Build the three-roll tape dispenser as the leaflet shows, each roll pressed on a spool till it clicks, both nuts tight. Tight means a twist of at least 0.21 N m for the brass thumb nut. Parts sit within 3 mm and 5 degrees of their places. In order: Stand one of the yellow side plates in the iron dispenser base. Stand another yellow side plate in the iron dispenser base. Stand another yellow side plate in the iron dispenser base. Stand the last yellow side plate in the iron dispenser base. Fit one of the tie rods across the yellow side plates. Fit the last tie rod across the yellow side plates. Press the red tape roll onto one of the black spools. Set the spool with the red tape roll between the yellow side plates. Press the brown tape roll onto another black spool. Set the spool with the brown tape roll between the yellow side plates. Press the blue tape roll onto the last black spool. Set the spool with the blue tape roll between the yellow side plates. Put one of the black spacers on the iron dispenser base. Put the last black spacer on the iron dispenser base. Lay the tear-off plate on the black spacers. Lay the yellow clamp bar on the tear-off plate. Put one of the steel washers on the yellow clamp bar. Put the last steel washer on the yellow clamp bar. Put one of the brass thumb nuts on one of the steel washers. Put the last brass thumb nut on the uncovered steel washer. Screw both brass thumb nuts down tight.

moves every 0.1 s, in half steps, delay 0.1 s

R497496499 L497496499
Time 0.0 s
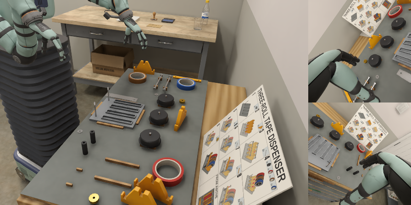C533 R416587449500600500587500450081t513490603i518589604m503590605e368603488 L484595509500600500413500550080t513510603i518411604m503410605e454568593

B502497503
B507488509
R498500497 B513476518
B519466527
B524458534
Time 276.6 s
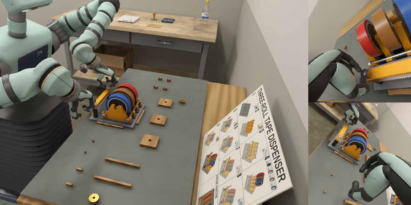C533 R453616401500600500553500585014t514521591i514558591m505537562e376587356 L456637484500600500404500473006t515475591i515450591m505463556e452557540

L499504502e498498492
L499502502
hold
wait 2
Rt500498503i500503505m500500504
Rt501490510i501513512m499504519
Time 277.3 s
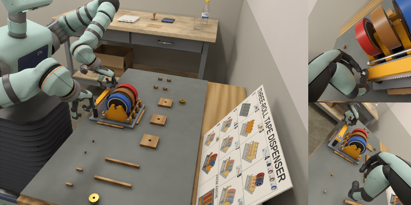C533 R453616401500600500553500585014t514521591i514558592m505536562e376587356 L457638484500600500404500473006t515475591i515450591m505463556e452557539

Rt501479514i502523513m499524537
Rt501473510i504525508m500544538
Rt499477503i504515502m501545524
Rt498487499i504506500m502534508
Ri503503499m501518500
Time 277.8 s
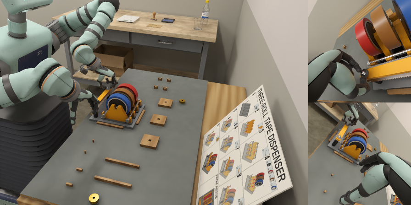C533 R453616401500600500553500585076t514493604i518586605m505577605e376587356 L457638484500600500404500473006t515475591i515450591m505463556e452557539

Ri502503499
hold
Ri500501500m500499500 Li500503499
R502504491t500505501i500495500m500493500 Lt500498499i500501499
R507514473499496498500t500511501i500490500m500487500 Lt500501500i500499500
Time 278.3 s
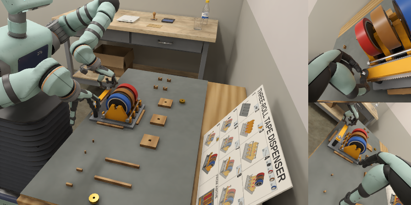C533 R453616401500600500553500585081t513490603i520586605m506589605e376587356 L457638484500600500404500473006t515475591i515450592m505463556e452557539

R513526452499490498500t500512501i500489500m500487500
R520538434500486500500t500513500i500490499m500487500 Lt500502500i500498500
R524546420500484500500t500511500i500489500m500488500 Lt499505500i499493500m500500502
R524548413500484500500t500511500i500495500m500495500 Li499493500m500500504
R526548413498484499500t500506500i500495500m500495500e541528511 Lt499503500m500500505
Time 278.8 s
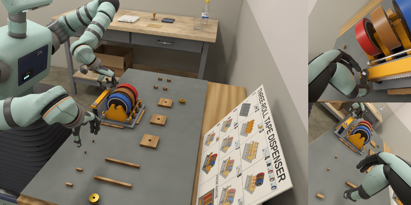C533 R458626383500600501543499590050t513507605i520570605m506570605e378592356 L457638484500600500404500473011t515478591i515445591m505463557e452557539

R526550413498482499500t500504500i500497500m500497500 Lm500500504
R525548415498482499500i500498500m500498500 Lm500500503
R525546417496484499500t500506500i500496500m500496500
R521538429496488499500t500501500i500499500m500499500e580532543 L499488502
R516528447498490499500t500505500i500497500m500497500e579522549 L499474502
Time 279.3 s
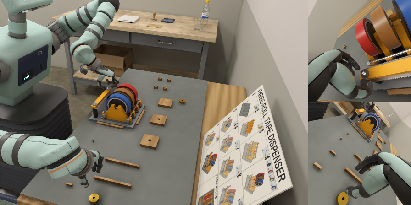C533 R466640359500600501529499596039t513514605i520565605m505566605e392600361 L457638484500600500404500473014t514480591i514442591m505464562e452557539

R506516471t500498500i500501500m500501500e559508539 L499462504500502500500
R500502494496498501500 L500454508500506500500
R497496503 L505460515500516500500
L511476524500528500500
L519486528500534500500
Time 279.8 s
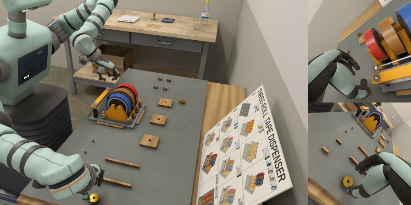C533 R467644353500600501525499597040t513513605i520566605m505566605e403603368 L458629486500600500402500482014t514480591i514442591m505463562e449553546

L519488530500536500500
L517488530500536500500
L517488530500536500500
L517488530500536500500
L517488530498536501500
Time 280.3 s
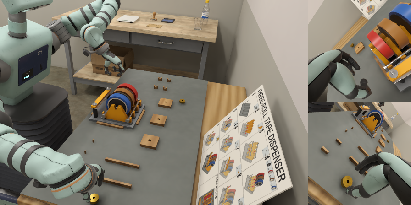C533 R468644353500600500525500597041t513513605i520566605m506566605e403603368 L463626493500600500401500516014t514480591i514442591m505463562e449561567

L517488528498536501500
L517488528500536500500
L517488530500536500500
L517488530500536500500
L517488528500536500500
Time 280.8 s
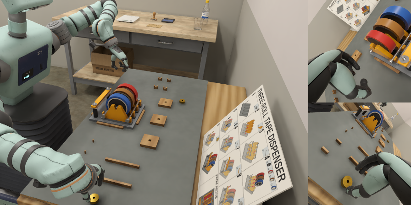C533 R468644353500600500525500597041t513513605i520566605m506566605e403603368 L468623501500600500413500549014t514480591i514442591m505463562e442569586

L519488528500538500500
L519488528500538500500
L517488528500536500500
L517488528500536500500
L517486530500536500500
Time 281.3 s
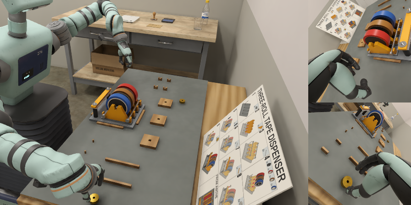C533 R468644353500600500525500597041t513513605i520566605m506566605e403603368 L474621509499600500435500576014t514480591i514442591m505463562e434572596

L517486528500536500500
L517488528500538500500
L519488528500538500500
L517488528499536498500
L517488528501536498500
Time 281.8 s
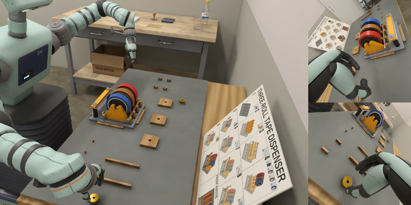C533 R468644353500600500525500597041t513513605i520566605m506566605e403603368 L479618516499600500465500594014t514480591i514442591m505463562e431575599

L516488526502534499500
L513490521500528500500
L509492516500522500500
L505494511500514500500
hold
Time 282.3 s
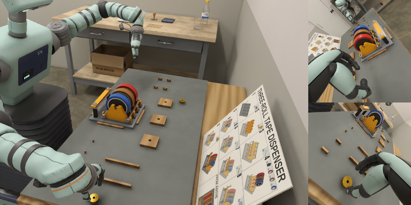C533 R468644353500600500525500597041t513513605i520566605m506566605e403603368 L483616522500600500491500600014t514480591i514442591m505463562e433576598

hold
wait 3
R494496502
hold
hold
R495498504
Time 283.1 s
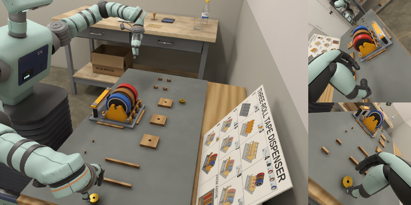C533 R467644353500600500525500597041t513513605i520566605m506566605e403603368 L483616522500600500492500600014t514480591i514442591m505463562e433576598

R495508504
R497520503500498500500
R497528505e515524514
R497528505e512526513
R497524503
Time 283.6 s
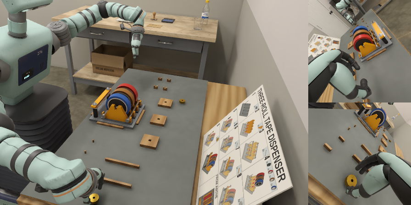C533 R467649354500600500524500597041t513513605i520566605m506566605e403606368 L483616522500600500492500600014t514480591i514442591m505463562e433576598

R497516503
hold
hold
R496498501
hold
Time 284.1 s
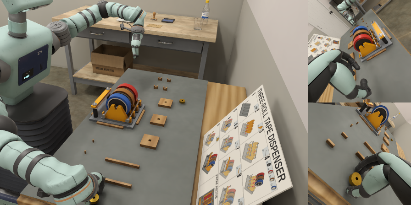C533 R467653353500600500524500597041t513513605i520566605m506566605e404609369 L483616522500600500492500600014t514480591i514442591m505463562e433576598

hold
Rt500503500i500497500m500497500
R495496504t500505500i500495500m500495500
Rt500505500
Rt500505500i500495500m500495500
Rt500505500i500495500m500495500
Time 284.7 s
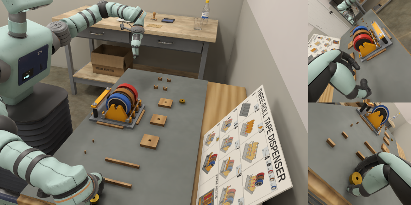C533 R467653353500600500524500597032t513517605i520561605m505562605e404609369 L483616522500600500492500600014t514480591i514442591m505463562e433576598

Ri500495500m500495500
Rt500505500i500495500m500495500
Rt500505500i500495500m500495500
Rt500501500i500499500m500499500
Rt500507498i500497499m500497499
Rt501514496i499494498m500495498
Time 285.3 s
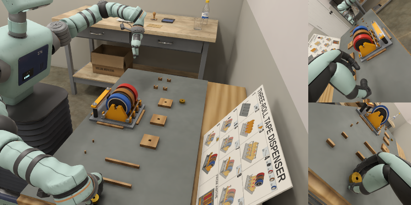C533 R467653353500600500524500597023t513520605i520556606m506556606e404609369 L483616522500600500492500600014t514480591i514442591m505463562e433576598

Rt501517495i499492498m499493497
hold
Rt501516495i499491497m500491497
R497492503
R497478505m500492497
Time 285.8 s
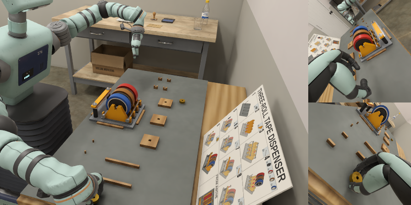C533 R467653353500600500524500597020t513523604i520555605m505555605e404609369 L483616522500600500492500600014t514480591i514442591m505463562e433576598

R495466510t502516495
R492462538500496500500
R489462568500492500500
R488464587500490500500
R488466600502488499500
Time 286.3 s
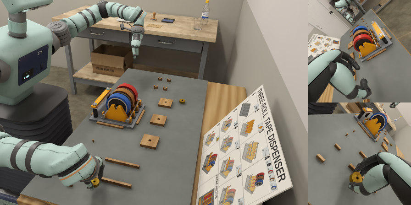C533 R466645363500600499520501598020t513523604i520555605m505555605e398609365 L483616522500600500492500600014t514480591i514442591m505463562e433576598

R488466602502488499500
R488464602502488499500
R488466602502488501500
R488466602502488501500
R490464601502488499500
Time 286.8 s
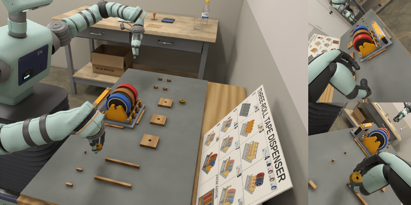C533 R464637388500600499510501599020t513523604i520555605m505555605e394609363 L483616522500600500492500600014t514480591i514442591m505463562e433576598

R490464601502488499500
R488466602502488501500
R490464601502488501500
R490464601502488499500
R488464602502488499500
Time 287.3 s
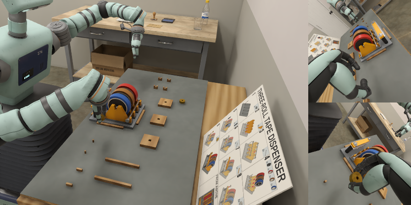C533 R462627419500600499498501600020t513523604i520555605m505555605e401607367 L483616522500600500492500600014t514480591i514442591m505463562e433576598

R488466602502488499500
R490470601502488499500
R490478601502488499500
R489488603502488499500
R489500603502488499500
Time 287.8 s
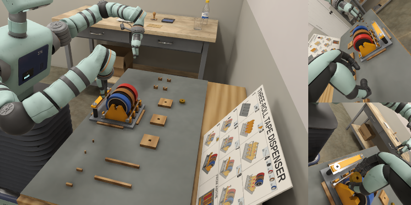C533 R459621447500600499486501599020t513523604i520555605m505555605e414604378 L483616522500600500492500600014t514480591i514442591m505463562e433576598

R488510602502488499500
R488518600502490499500
R487522598502490499500
R489520589502490499500
R493520573502492499500
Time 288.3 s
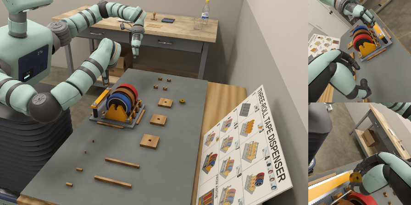C533 R456625474500600499475501597020t513523604i520555605m505555605e425606395 L483616523500600500492500600014t514480591i514442591m505463562e433576598

R496524541502494499500
R497524511
R498514499
R498504499
hold
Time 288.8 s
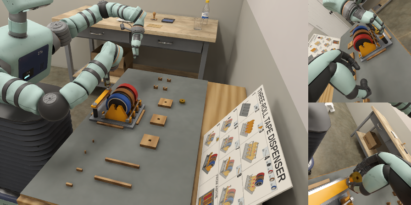C533 R456631482500600500472500596020t513523604i520555605m505555605e428610403 L483616522500600500492500600014t514480591i514442591m505463562e433576598

hold
hold
hold
R499496496i498490497
R498496494
hold
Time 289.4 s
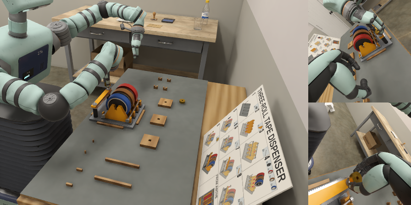C533 R456631482500600500472500596020t513523604i520555605m505555605e428610403 L483616523500600500492500600014t514480591i514442591m505463562e433576598

hold
R499498498
R499500498
R498502499
R498502499
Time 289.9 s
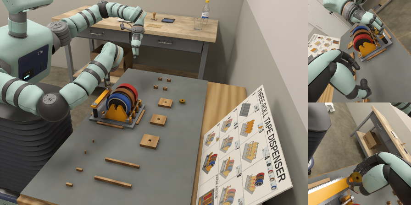C533 R456632482500600500472500596020t513522604i520555605m505555605e428610402 L483616523500600500492500600014t514480591i514442591m505463562e433576598

R498504499
R498504499
hold
hold
hold
R496500499
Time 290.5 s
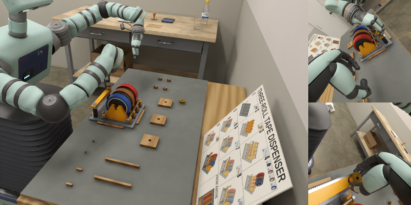C533 R456633482500600500472500596020t513522604i520555605m505555605e428611402 L483616523500600500492500600014t514480591i514442591m505463562e433576598

R496502499500502500500
R498502499499512498500
R498500499499526498500e493512490
R496500499500554500500
R498500499500580500500
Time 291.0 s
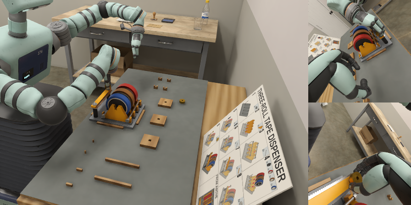C533 R456634482501600500482501598020t512522604i520555605m505554605e427612401 L483616523500600500492500600014t514480591i514442591m505463562e433576598

R498500499500592500500
R498500499500594500500t504517496e493480477
R498500499502594499500
R498500499501594498500
R498500499499594498500
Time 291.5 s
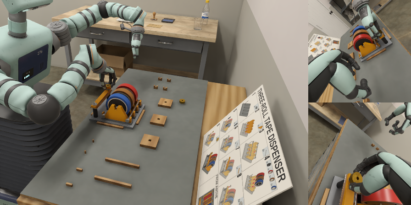C533 R456634482500600499567501574020t512522604i520554605m505554605e425607394 L483616523500600500492500600014t514480591i514442591m505463562e433576598

R498500499500594500500
R496500499502594499500
R496500499499594498500
R496500499499594498500t505517495
R496500499500594500500
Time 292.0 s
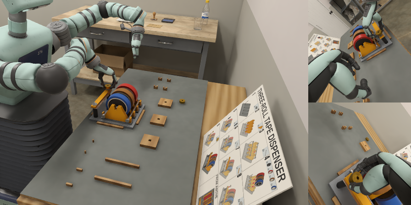C533 R457634482500600500600500495020t512522604i520555605m505555605e430587406 L483616522500600500492500600014t514480591i514442591m505463562e433576598

R498500499498592501500
R496500499498586501500e480406600 Le505504496
R496498499499556498500e476426574
R498498499499522498500
hold
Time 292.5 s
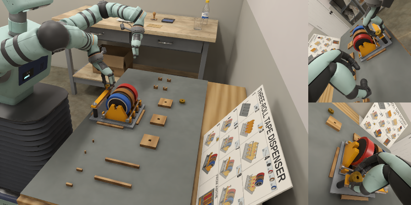C533 R456634482500600500574500433020t513523604i520555605m505555605e427563429 L483616523500600500492500600014t514480591i514442591m505463562e433576598

hold
hold
Lt500501502i500497504m500500503
Lt501509509i500488511m499498517
Lt500520513i502477513m499480535
Lt500527511i505475509m500460539
